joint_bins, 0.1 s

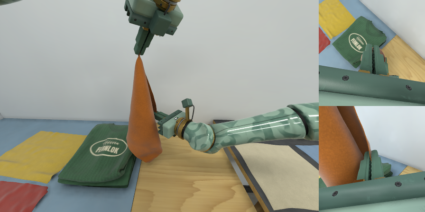R joints 118 27 -121 111 -17 -44 -36, 589 44 1063, 66 75 -4, 75 -66 0, 2. L joints 151 -2 -105 58 155 -145 -44, 547 77 1298, 45 49 -75, 58 -80 -17, 2. Torso joints 254. Base. Head 3 29. Camera 193 5 1316, 88 5 -48, 5 -100 0

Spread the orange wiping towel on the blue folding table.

131 131 128 130 127 134 129 0 128 128 128 128 128 128 128 0 128 128 128 128 128 128
